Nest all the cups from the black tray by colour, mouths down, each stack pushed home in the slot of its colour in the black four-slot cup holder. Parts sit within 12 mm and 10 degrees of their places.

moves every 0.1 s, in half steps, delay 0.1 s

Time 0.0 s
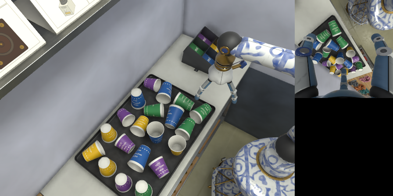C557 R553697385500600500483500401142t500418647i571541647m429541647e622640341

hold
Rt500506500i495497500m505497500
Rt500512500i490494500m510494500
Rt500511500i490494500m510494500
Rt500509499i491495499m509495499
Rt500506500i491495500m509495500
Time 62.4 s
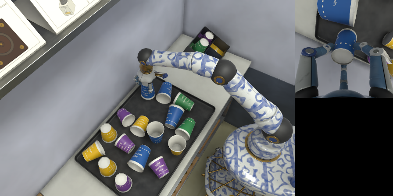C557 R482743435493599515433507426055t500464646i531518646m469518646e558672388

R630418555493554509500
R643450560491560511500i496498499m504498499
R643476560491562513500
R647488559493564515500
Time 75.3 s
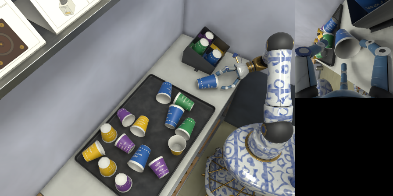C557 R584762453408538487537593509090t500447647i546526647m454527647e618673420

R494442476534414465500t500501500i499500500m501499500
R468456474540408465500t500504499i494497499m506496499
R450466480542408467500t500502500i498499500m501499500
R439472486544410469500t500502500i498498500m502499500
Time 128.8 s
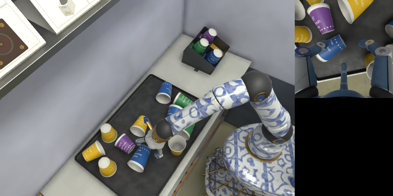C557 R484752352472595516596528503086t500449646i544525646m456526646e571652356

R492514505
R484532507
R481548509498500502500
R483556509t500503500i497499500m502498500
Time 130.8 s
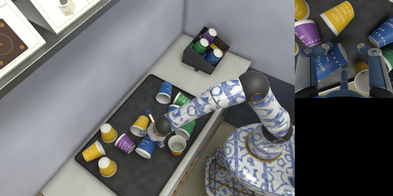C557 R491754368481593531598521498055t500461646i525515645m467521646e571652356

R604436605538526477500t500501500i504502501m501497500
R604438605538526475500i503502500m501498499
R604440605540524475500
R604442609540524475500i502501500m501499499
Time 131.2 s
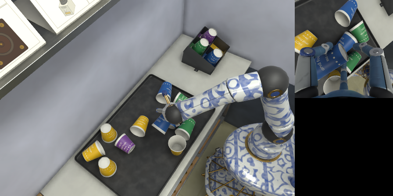C557 R513740391502583556599508485061t500460647i530518646m465520647e582647355

R604446609540524475500t500501500m501499500
R606450608540526475500
R606452610542524473500
R607456612542522473500
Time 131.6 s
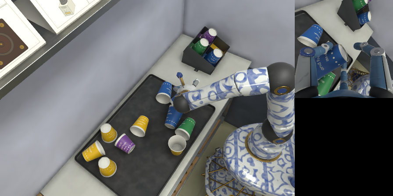C557 R536728414526562574595498469062t500460647i532519646m465520647e587645357

R607460614542522473500
R607466614540522473500
R607470616540520473500
R607472616540518473500t500501500m501499500
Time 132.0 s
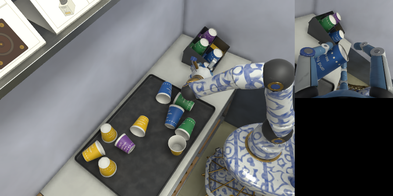C557 R559719439547533582588492452062t500460647i532519646m465520647e586646361

R607476616538516473500
R596484609534512473500
R581494598528510476500
R551510568519506485500
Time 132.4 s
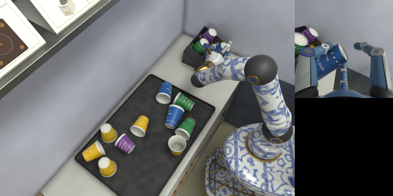C557 R579713460560504580580491441063t500460647i532519646m465520647e577651371

R521518541511502491500
R505514516
R500506506
hold
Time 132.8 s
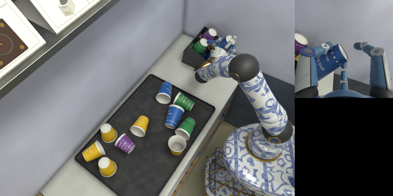C557 R588715473563488577576491436063t500460647i532519646m465520647e569658379

hold
R492514503500500498500
R484532507
R477550514
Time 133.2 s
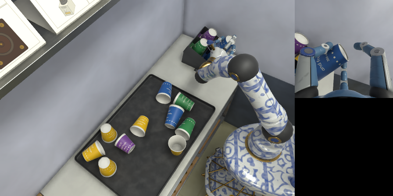C557 R588716473563488577576490436063t500460647i532519646m465520647e568659380

R475560516
R475566518
R475566518
R479558516
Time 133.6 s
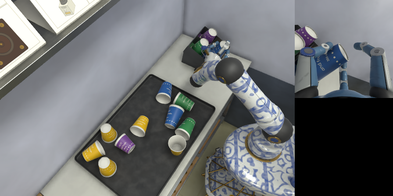C557 R583728476563488577576490436063t500460647i532519646m465520647e559669385

R483548511500498500500m501499500
R487536509t500501500
R490524507t500499500m499500500
R496514504t500498500i501501500m498500500
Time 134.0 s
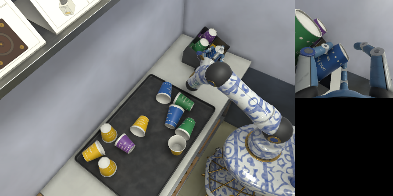C557 R579739479563487577576490436063t500459647i532519646m465521647e553678390

R498508502t500498500i502501500m498500500
Rt500497500i503502500m497500500
Rt500494500i507504500m495502500
Rt500490499i511506500m489505499
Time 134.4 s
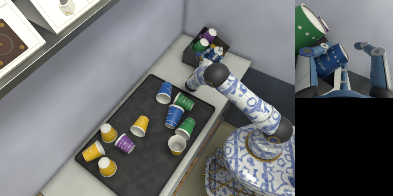C557 R578741480563487577576490436068t500457647i534519646m463522647e553680390

R500500500m492504499
R500496500t500496500m496502500
R508478493i503502500
R513460487
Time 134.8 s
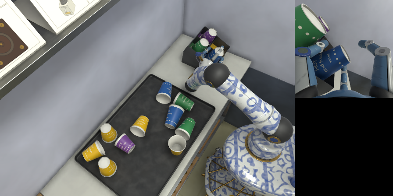C557 R578741480563488577576490436087t500448646i543525646m455526646e553680390

R508454475500500506500
R493458464501498514500t500503500i498499501m502499500
R459478437504498528500i495497500m504498500
R423500411505496544500t500502500i498499500m501499500
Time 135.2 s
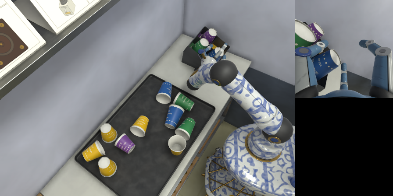C557 R579732475562491578578494437088t500448647i545526646m455526647e558670385

R400512395504496554500t500503500i496498500m503498500
R393514386502496560500t500500499i501501500m500500499
R391514384499498562500t500499500
R389514382495500563500t500499500i502501500m499501500
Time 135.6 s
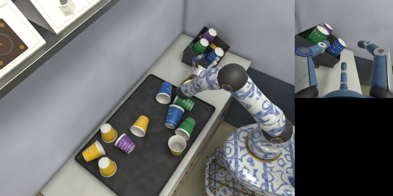C557 R560734454559511580577524440080t500451647i541524647m458524647e561662372

R389512382493502563500
R391514382489504563500
R391514382484506561500
R391514382482508559500
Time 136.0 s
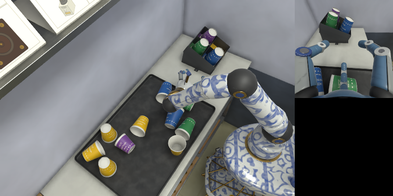C557 R537738428547540579559553438083t500450647i543525647m457525647e564657362

R389514382478508558500
R389516382474508556500
R391516384472510554500
R389516384468512553500
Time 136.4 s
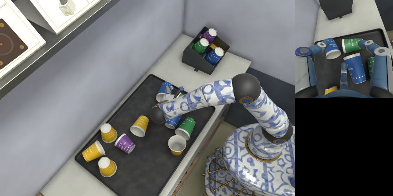C557 R514741403529566569531562427083t500450647i543525647m457525647e564656356

R391514386464514551500
R389516384462514549500
R389516384457514545500
R389518386455514541500
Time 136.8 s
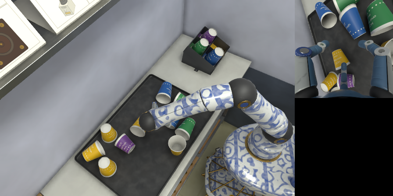C557 R490745378507587548502548412083t500450647i543525647m457525647e561659354

R398522397456514535500
R411528410460512527500
R436532443471508518500
R464530475483504511500
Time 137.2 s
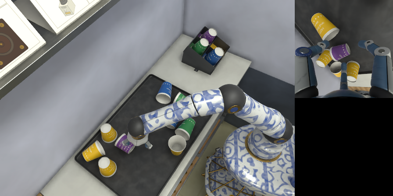C557 R471748357490597524485522404083t500450647i543525647m457525647e553666353

R485520491
hold
R498502500
hold
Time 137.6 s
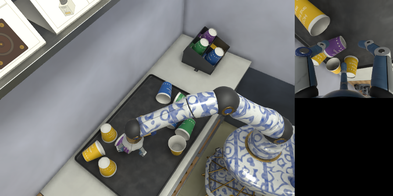C557 R464753351484598514482511402083t500450647i543525647m457525647e551669354

R498502500
R496516502
R494532504500500502500
R490548507
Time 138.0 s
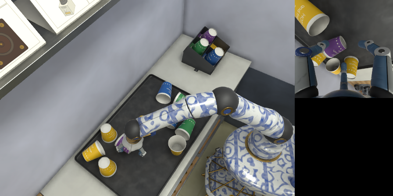C557 R463756351484598514482511402083t500450647i543525647m457525647e550669354

R490556507t500503500i498499500m502498500
R490558507t500508500i493496500m507496500
R492552507t500501500i498499500m501499500
R494536504t500505499i494496499m506496499
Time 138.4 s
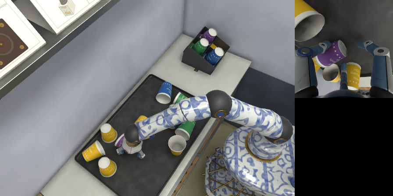C557 R461767353483598514481511402075t500455647i539523647m460523647e546674355

R496524504t500502500i498499500m502499500
Rt500505500i496498500m504498500
Rt500504500i496498500m504498500
R500500500t500502500i498499500m503498500
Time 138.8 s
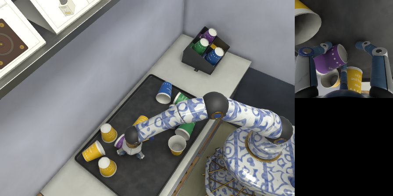C557 R460772354483598514481511402068t500458646i536521646m463521646e544677355

Rt500504499i494497499m506496499
R500496500t500508499i491495498m510493498
R502472502498502500500t500508498i491494497m510493497
R507442510496506498500t500511498i492495498m511491497
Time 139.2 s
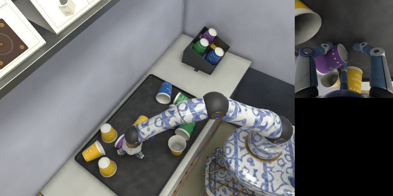C557 R460771354483598514481511402059t500460646i529517645m467521646e544677355

R526404532487516493500t500510498m509491498
R547378561477528486500t500507499i500500501m505491499
R567382589464542481500t500505500i503502502m502492500
R580406606454550479500t500503500i505503502m501493500
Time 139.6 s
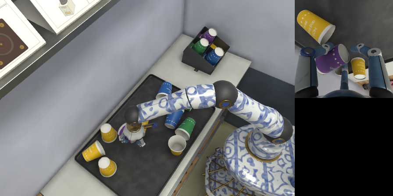C557 R467750362490599504467501406053t500462646i524514644m468521646e551669361

R587424616451552482500t500502499i505503501m501495499
R587434618449552486500t500502500i504502501
R585442614449550490500t500502500i503502501m501498500
R585448614451550494500t500501500i503502501
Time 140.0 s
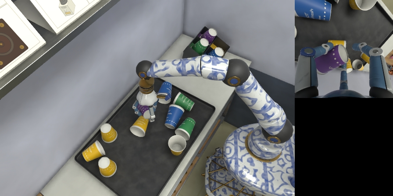C557 R485734385497596471434476429058t500461647i529517646m467519646e563662378

R584452612452548500500m501499500
R584456612452550504500
R584458612452550508500
R587460614455550511500m501499500
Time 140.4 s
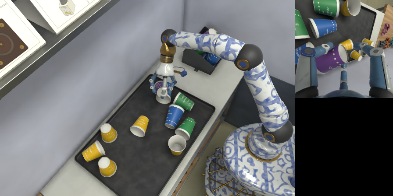C557 R502724408480581445416457468061t500461647i532518647m466520647e576660393

R589466614457550515500
R591470614457552519500i501500500
R595474617458554523500
R599478619460558527500
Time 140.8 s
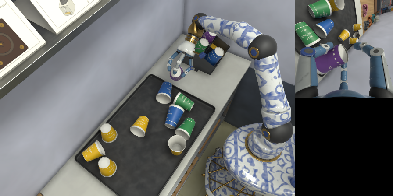C557 R520715432449557436418444515061t500461647i532518647m466520647e592660404

R603482621462562533500
R607484618467564537500t500501500
R609488622471566540500
R609494620475568540500
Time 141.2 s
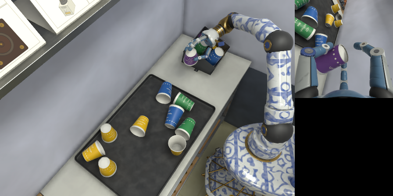C557 R540710458414526456450438560061t500461647i532518647m466520647e609663411

R611498618479570542500
R611500614483572543500
R609504614487576545500
R605508613491578543500
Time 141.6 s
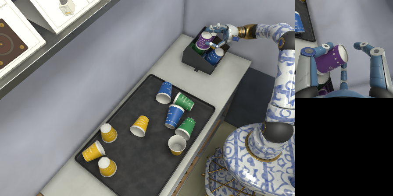C557 R563708484400493503506441581061t500461647i532518647m466520647e625667414

R596514605495576538500
R581522592499568534500
R549528567500548522500
R521528539499526512500
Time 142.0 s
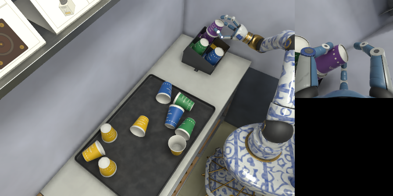C557 R582711506418469549558452566061t500461647i532518647m466520647e634672416

R505520516500512506500e509516509
R500508504500506502500
hold
R498500500
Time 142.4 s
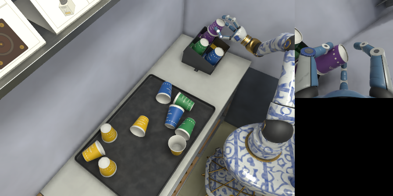C557 R584714509424466556565454561061t500461647i532518647m466520647e635676419

hold
hold
R494514502502500500500
R486532505
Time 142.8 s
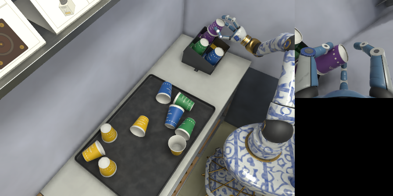C557 R583714509424467556565454561061t500461647i532518647m466520647e635676419

R483546509502498500500
R481552511
R481554513500500500500
R483548513t500501500m501499500
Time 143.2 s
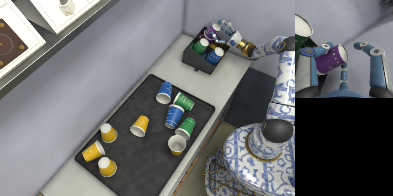C557 R580724512423466554564453561061t500461647i532518647m466520647e634683424

R487534509t500501500m500499500
R490524505t500499500m499500500
R494514502t500498500i501501500m499501500
R496508502t500498500i502501500m498501500
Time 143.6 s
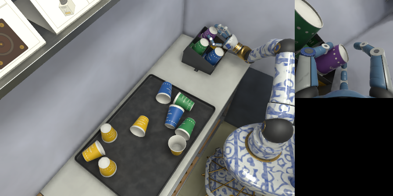C557 R577731513424466555565454561063t500460647i532518647m465521647e633689428

Rt500497500i503502500m498501500
Rt500494500i507504500m495502500
Rt500489500i511506500m490504500
Rt500492500m492504500
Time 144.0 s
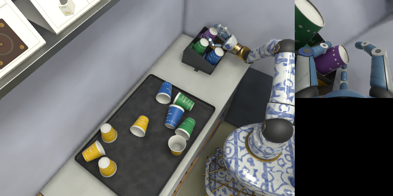C557 R577732514424466555565454561072t500455647i537521647m462523647e633690428

R502498498
R508480493
R515458489
R514430475500494498500i500501500
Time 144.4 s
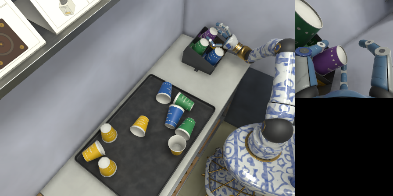C557 R578729513424466555565454561087t500448647i544525647m455526647e633689427

R505416460498486494500
R469430438493470484500
R430460423490456475500t500502500i498499500m501499500
R397486415488446467500i497498500m502499500
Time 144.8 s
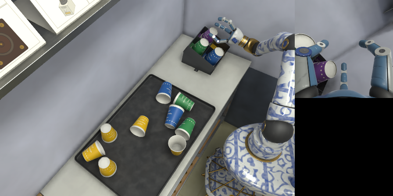C557 R575715502414474544551451571087t500448647i544526647m455526647e633675419

R383504410489442461500t500506499i493495499m507496499
R375512409491442455500t500502500i499499500m502499500
R373516409492444452500
R373518409496448450500
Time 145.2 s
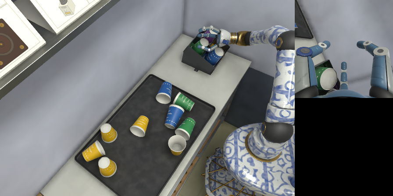C557 R550717482400504507504449586078t500452647i540523646m459524647e622666414

R373518409500452448500t500499500m499500500
R375520409506456447500i501501500
R373524409510460449500
R375526411516464451500
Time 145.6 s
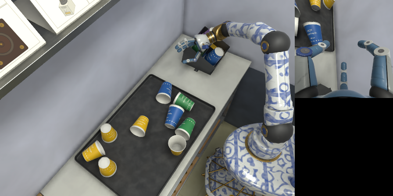C557 R523722462412540475457455579081t500451647i542524647m458524647e606662409

R375528409521466452500
R377530411525470456500
R381532413529474460500
R381532413535476463500
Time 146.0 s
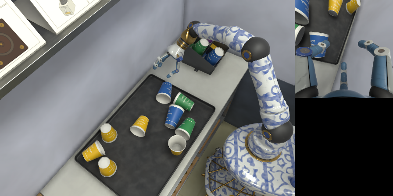C557 R497730442438570465427464558082t500451647i542524647m458524647e586662403

R383534412538478467500
R385536412540480473500
R385540412545482479500
R387540412547484484500
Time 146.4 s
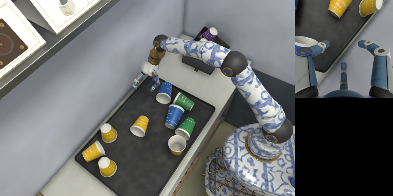C557 R476737426459588477413470538082t500451647i542525647m458524647e566667392

R395540415545484491500
R419532436536488495500
R447522458524492500500
R475510482512496501500
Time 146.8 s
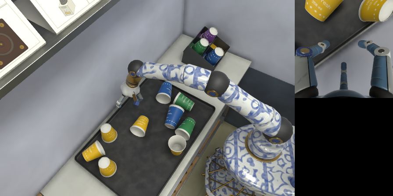C557 R454746409469595502407469517082t500451647i542525647m458524647e549676377

R493504492
hold
hold
hold
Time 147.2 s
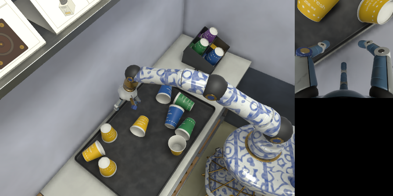C557 R452747407468595505407468515082t500451647i542525647m458524647e547678375

hold
R500500502
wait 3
B502502500
B506512500
B512526501
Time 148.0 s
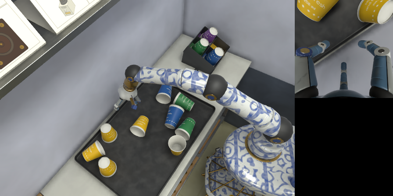C557 R451747407468595505407468515082t500451647i542525647m458524647e547678374

B518539501
B522547502
B524550501
R500500500 B523549501
